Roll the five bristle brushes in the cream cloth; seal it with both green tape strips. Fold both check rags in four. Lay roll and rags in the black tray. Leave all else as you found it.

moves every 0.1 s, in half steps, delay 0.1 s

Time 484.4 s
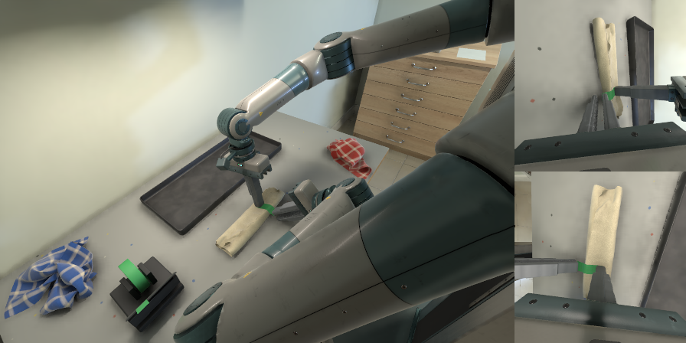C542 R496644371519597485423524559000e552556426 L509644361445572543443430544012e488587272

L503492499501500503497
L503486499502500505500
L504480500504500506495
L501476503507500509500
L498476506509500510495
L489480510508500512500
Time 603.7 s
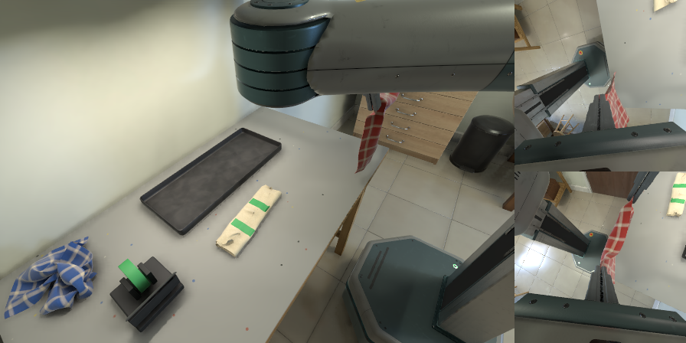C542 R607573436511590458412528538002e663524519 L574579393538592494430533563002e507520323

R559514458492510492500 L555494454486500503500
R557512459494508493500 L555496454488500502500
R555510458494508493500 L552498455488500502500
R552510461494506493500 L551500459489500500500
R545508467 L543500466491500501500
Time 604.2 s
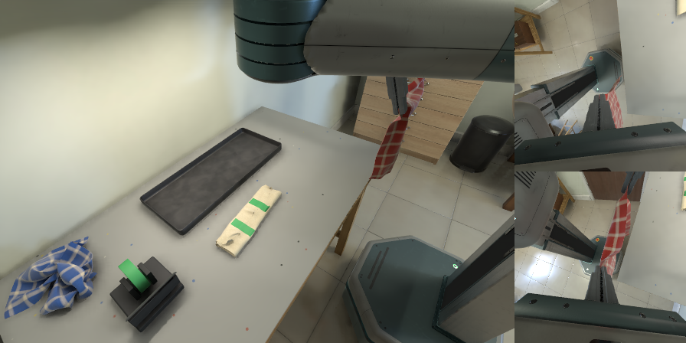C542 R620577428512587453417535544002e669527520 L586578384536592485429538560002e507516329

R535506474497502497500 L533502473494500499500
R523502482497502497500 L524500480
R514502487 L517500486498500499500
R508500492
R504500495
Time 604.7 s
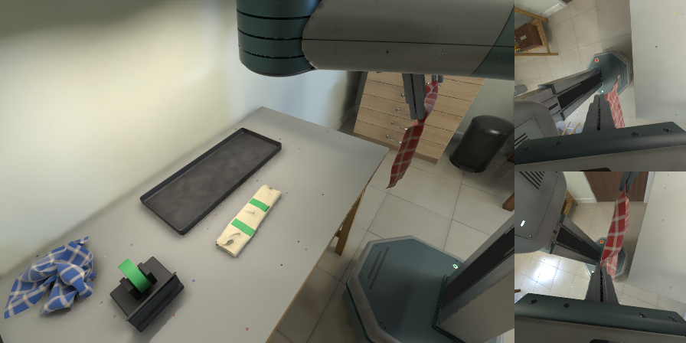C542 R627578423514586450419539544002e671529521 L593578378536591481429540558002e508516332

hold
hold
hold
hold
R502498496 L500500496
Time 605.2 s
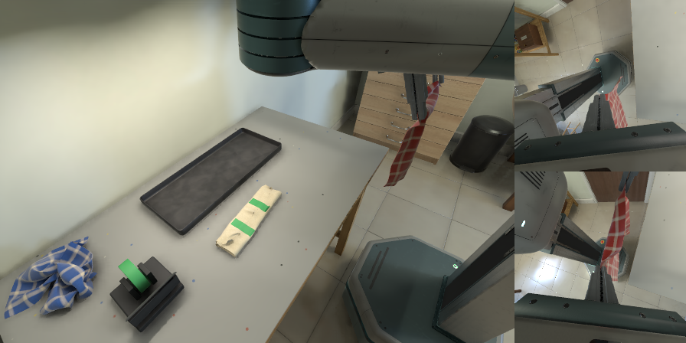C542 R627578423514586450419539544002e671529521 L593578378536591480429540558002e508516333

hold
R500498496
hold
L501498498
hold
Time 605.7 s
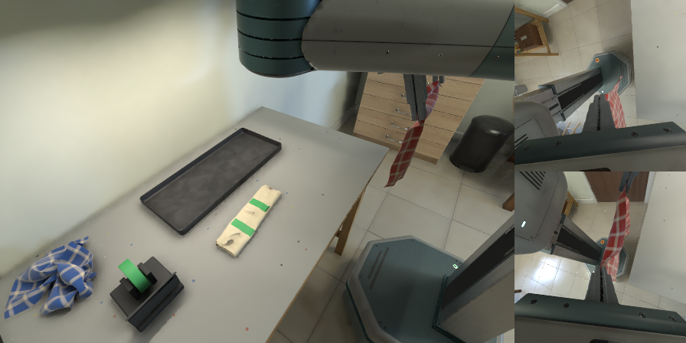C542 R627578422514586450419539544002e671529521 L593578378536591481429540558002e508516332

hold
hold
hold
hold
R503504497 L501504498
R503510497 L501510498
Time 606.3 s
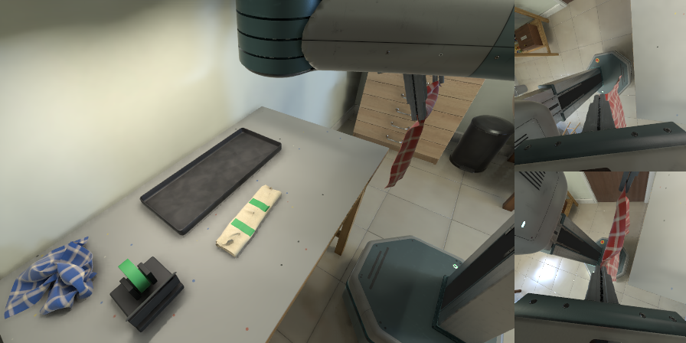C542 R627578422514586450419539544002e671529521 L593578378536591480429540558002e508516332

R503522497 L502522496
R503534499 L503532497498500499500
R503548499 L502548496
R503560499 L502560496
R503570499501500498500e510542498 L501572498
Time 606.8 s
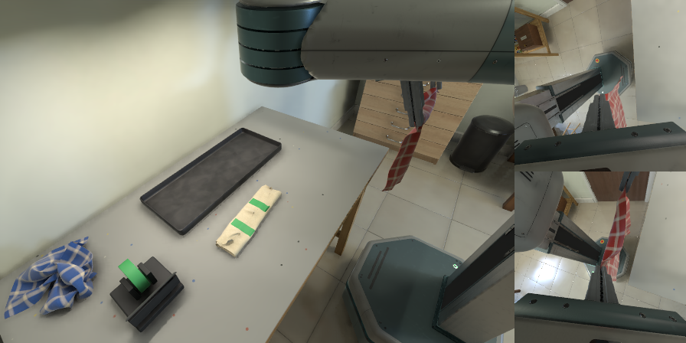C542 R627584422514585450419539544002e672533520 L593584377536591480429541558002e508521333

R503578499e511544496 L501578498501500498500
R502582501e511544494 L501582498
R502584501500502500500 L500582496499500497500
R502582501 L500582496
R503582499499502497500 L499582497e507550494
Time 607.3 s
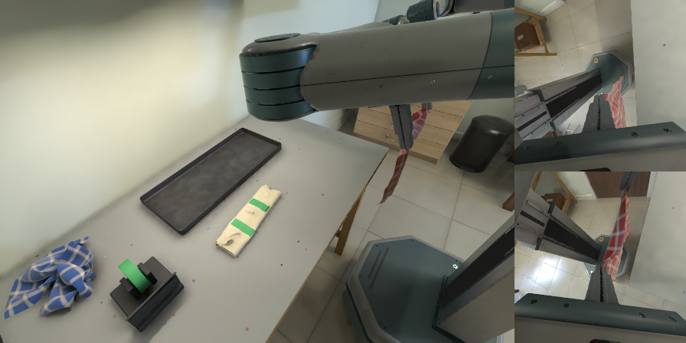C542 R627601422515585450420540544002e674543519 L593601377538590479430543558002e508533331

R502582501 L499584497
R500584500 L498582499500500500500
R499584502501502498500 L498582499
R497582503502504496500 L495582502
R493580506502508494500 L491582505
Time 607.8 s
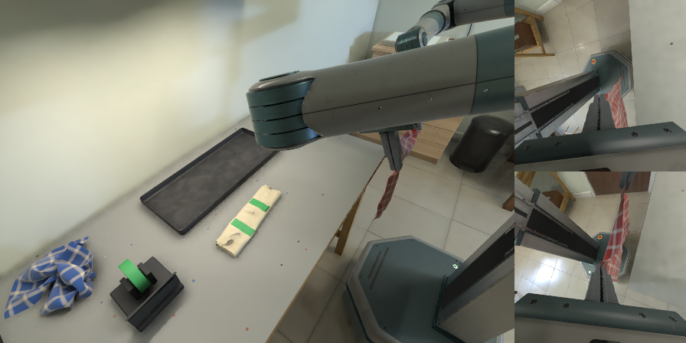C542 R627619423516584449421542544002e677554516 L592619377538590478431544557002e510545330

R487578510502510494500e497532488 L487580510
R477572518506514492500 L477572518
R466564529507518488500 L465562526
R454546537511524485500 L451546538
R447530542512526483500 L445530542
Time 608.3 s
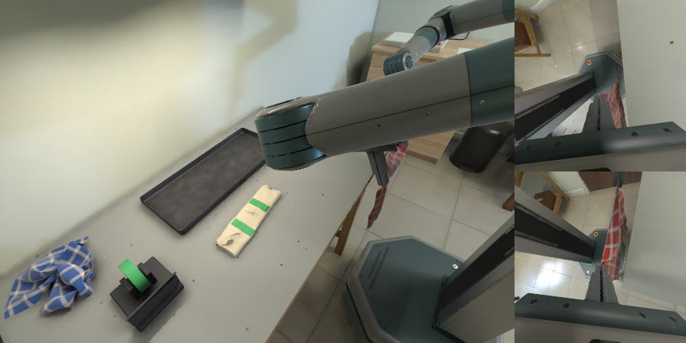C542 R623636426517585450427545551002e675561514 L588636380539590478431544557002e513554330

R441516546512524483500 L440516548
R437510551512522483500 L439510550
R435506550511520485500 L437506551e500488526
R434504552509518489500 L437504551500500500500e500486530
R435502550507516490500 L435502550
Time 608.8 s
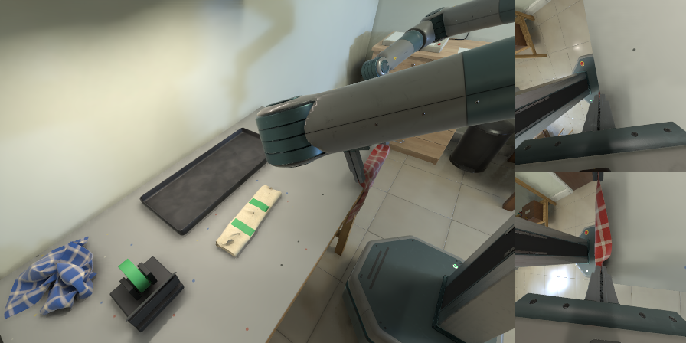C542 R610641436520586453444549567002e667561512 L575641390539590478431544557002e513554333

R437502551506514492500 L435502550
R437500551506510492500 L434500552
R434500552507508494500e447486490 L434500552
R434500552506506496500 L435500550
R435500550503506497500 L437500551
